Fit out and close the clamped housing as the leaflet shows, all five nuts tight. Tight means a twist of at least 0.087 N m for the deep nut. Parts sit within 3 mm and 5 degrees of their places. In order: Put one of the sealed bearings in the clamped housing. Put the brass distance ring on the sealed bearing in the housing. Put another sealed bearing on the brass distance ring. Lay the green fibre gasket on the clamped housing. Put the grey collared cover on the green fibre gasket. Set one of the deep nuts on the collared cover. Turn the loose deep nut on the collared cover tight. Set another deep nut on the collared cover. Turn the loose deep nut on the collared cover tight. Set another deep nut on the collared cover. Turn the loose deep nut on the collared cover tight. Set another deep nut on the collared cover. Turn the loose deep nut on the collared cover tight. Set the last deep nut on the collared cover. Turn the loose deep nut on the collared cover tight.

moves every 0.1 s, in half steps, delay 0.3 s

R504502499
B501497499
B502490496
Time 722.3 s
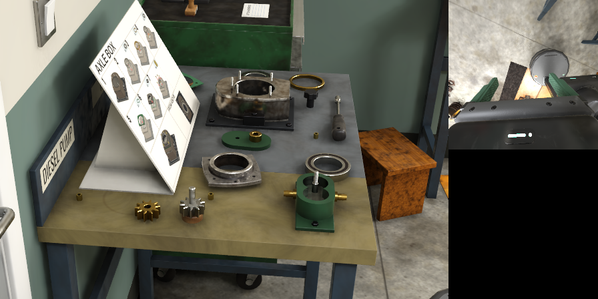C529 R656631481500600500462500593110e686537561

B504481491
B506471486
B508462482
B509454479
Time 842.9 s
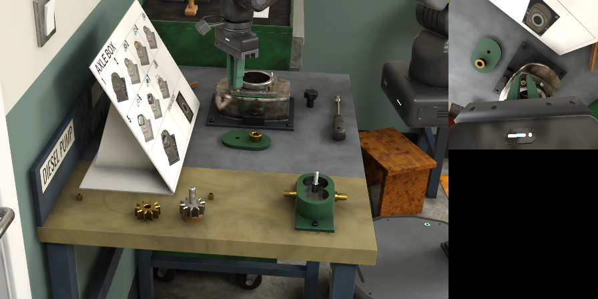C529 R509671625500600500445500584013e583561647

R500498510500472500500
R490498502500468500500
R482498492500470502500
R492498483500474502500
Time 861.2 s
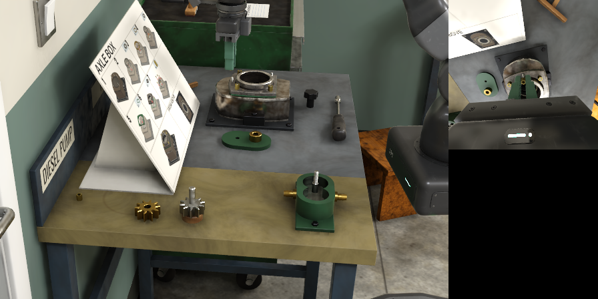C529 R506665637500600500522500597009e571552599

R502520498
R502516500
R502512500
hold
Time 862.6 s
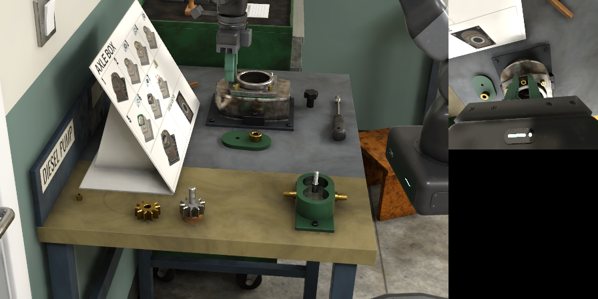C529 R507672637500600500523500597019e568554600

hold
R502498502
R504498507
R497498513
R483498516
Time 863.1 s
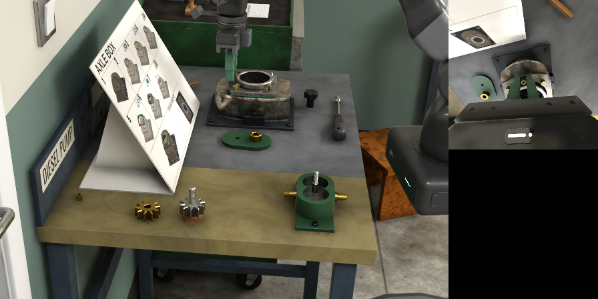C529 R507672637500600500523500597013e568554600

R477498507
R481498490
R501500477
R521498483
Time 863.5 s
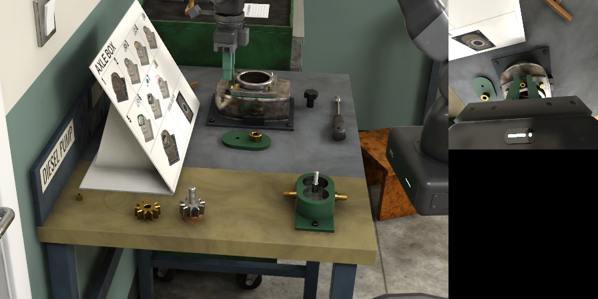C529 R503672638500600500523500597013e566556601

R527498500
R527498511
R517498515
R487496515
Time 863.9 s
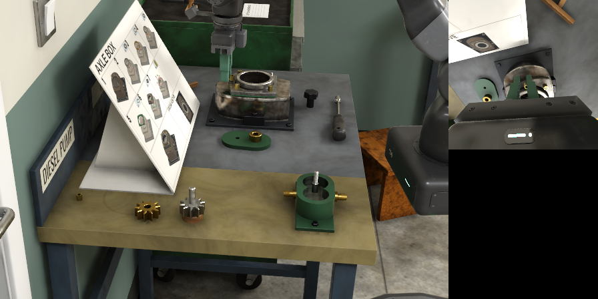C529 R505672637499600500523500597013e567554600

R477498509
R481498490
R501498477
R521498483
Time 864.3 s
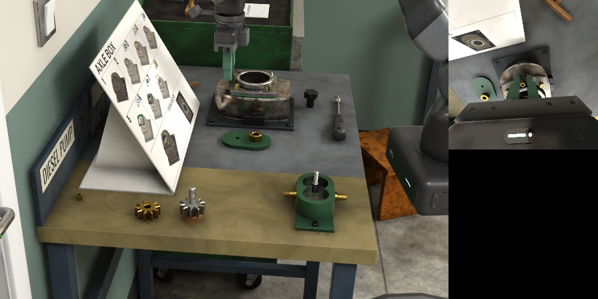C529 R504672639500600500523500597013e566556601

R527498500
R527498511
R513498514
R485498515
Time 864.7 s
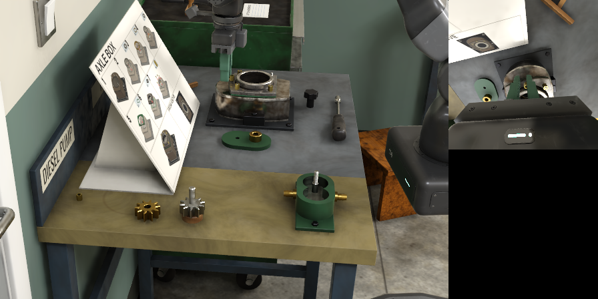C529 R506672637500600500523500597013e568554600

R477498509
R481500490
R499500478
R521498483
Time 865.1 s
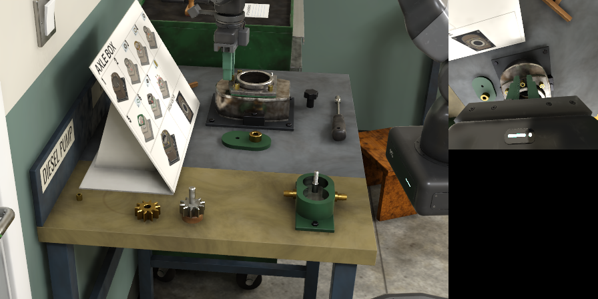C529 R504671639500600500523500597013e566555601

R527498500
R527498511
R517498515
R487498515
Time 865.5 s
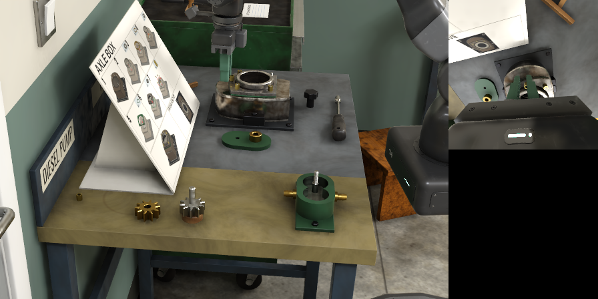C529 R506672637500600500523500597013e567554600

R477498509
R479498490
R499498478
R519498484
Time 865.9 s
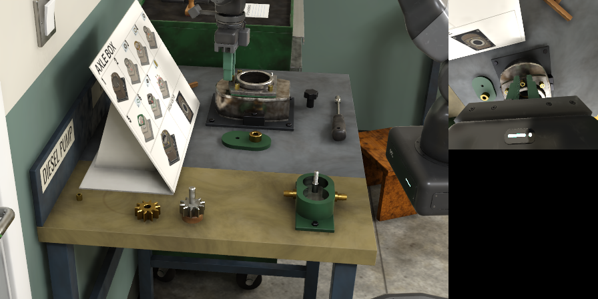C529 R504672638500600500523500597013e566555601

R527498500
R529498510
R513498514
R485498515
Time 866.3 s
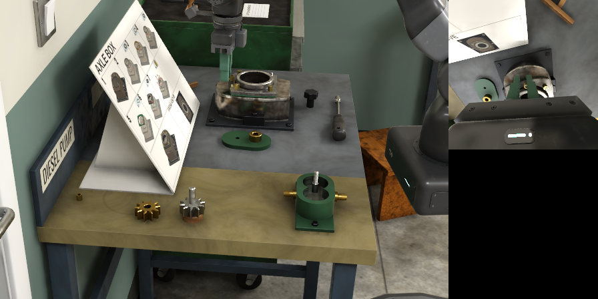C529 R505672637499600501523500597014e568554600

R475500509
R481500490
R499500478
R521496483
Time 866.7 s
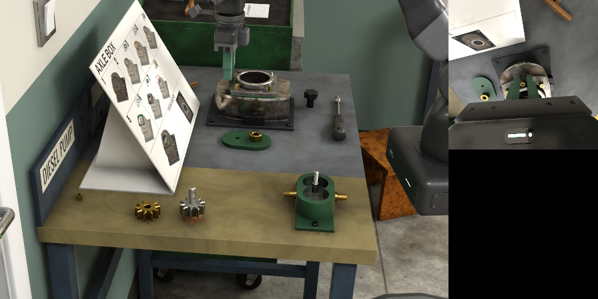C529 R503672638500600500523500597013e566556601

R527496500
R527498511
R515498513
R485498515
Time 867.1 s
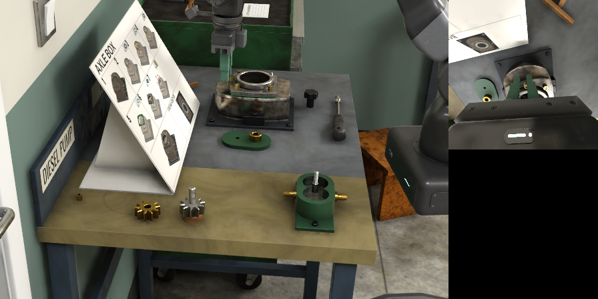C529 R506672637500600500523500597013e568554600

R477498509
R481498490
R499498478
R519498484
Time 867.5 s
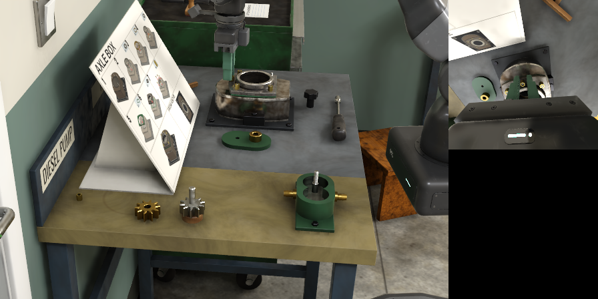C529 R504672639500600500523500597013e566555601

R527498500
R529498510
R515498513
R485498515
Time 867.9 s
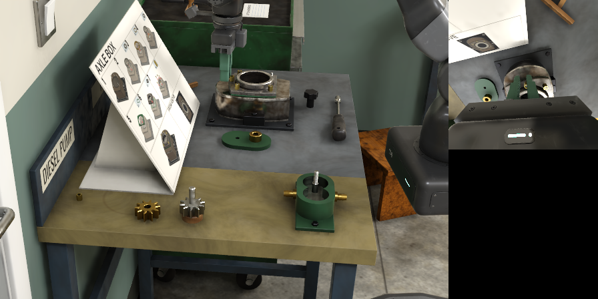C529 R506672637500600500523500597013e568554600

R477500509
R481500490
R499500478
R519498484
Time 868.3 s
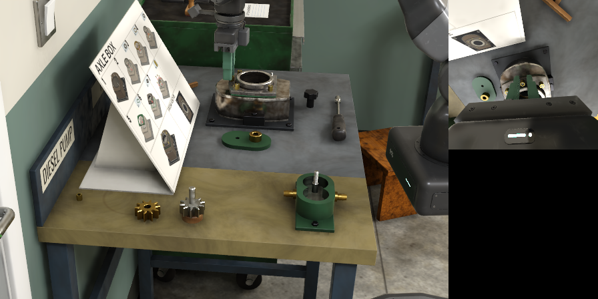C529 R504672639500600500523500597013e566555601

R524496499
R520496506
R515496505
hold
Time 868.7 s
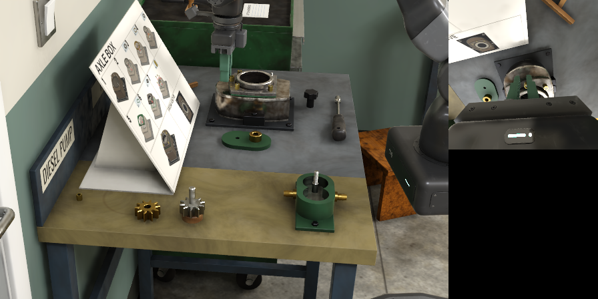C529 R504672637499600501523500597013e567554599

hold
hold
hold
R507500503500486500500
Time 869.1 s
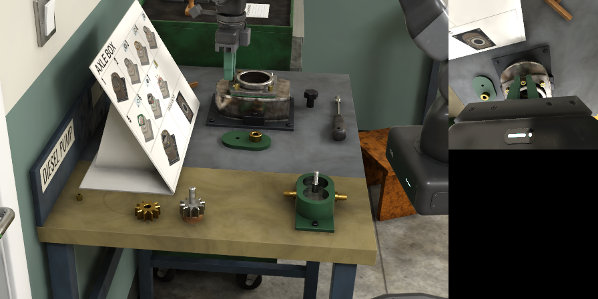C529 R506671637500600500523500597013e567554600

R508500507500472500500
R493498508500468500500
R481498506500468500500
R482498492500474502500
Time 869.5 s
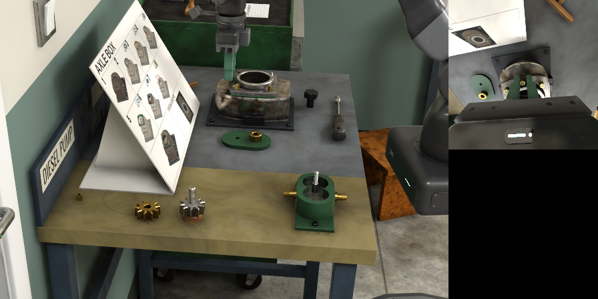C529 R506672638500600500513500599014e568554600

R495498477502480502500
R516498480
R526496499500496500500
R523498513
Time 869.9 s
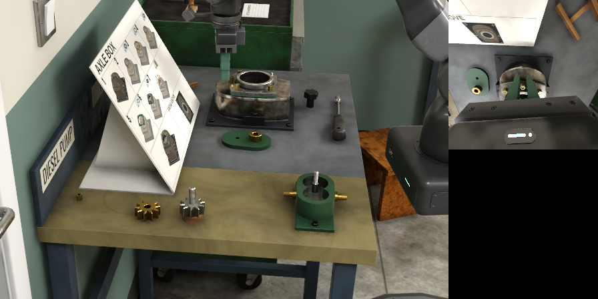C529 R503672636500600500493500600013e566555599

R519498523
R504498518
R479498507
R480498492
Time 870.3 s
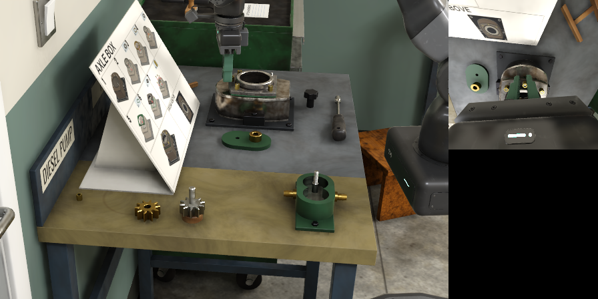C529 R506672637499600499491501600015e568554600

R492498479
R515498483
R527496500
R524498515
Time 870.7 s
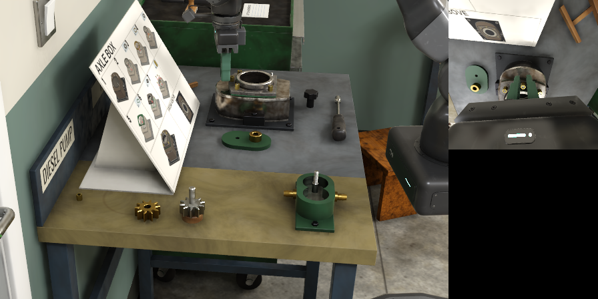C529 R504672635500600500492500600013e566555599

R519498523
R501496516
R477498507
R478498492
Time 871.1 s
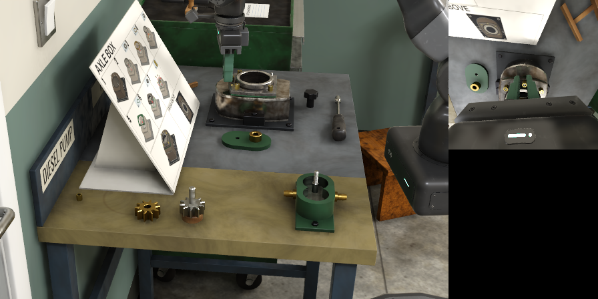C529 R506672637500600499491501600015e568554600

R493498479
R515498483
R527498500
R523498513
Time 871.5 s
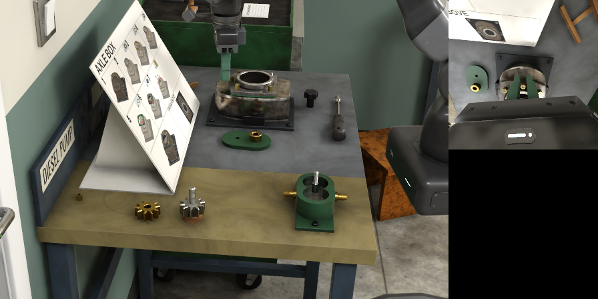C529 R504672635500600500492500600013e566555599

R519498521
R497498515
R477498507
R478498492
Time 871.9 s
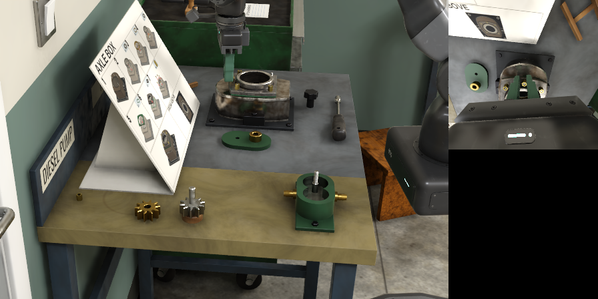C529 R507672637500600499492501600014e568554600

R493498479
R517500482
R527498500
R523498513
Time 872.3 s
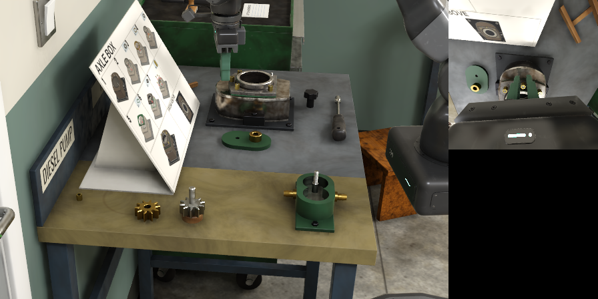C529 R503672636500600499492501600013e566555599

R519498521
R495498515
R475498507
R478498492
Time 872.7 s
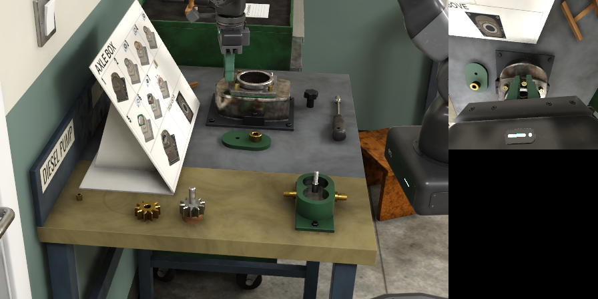C529 R507672637500600499492501600015e568554600

R493500479
R515498483
R527496500
R523498513
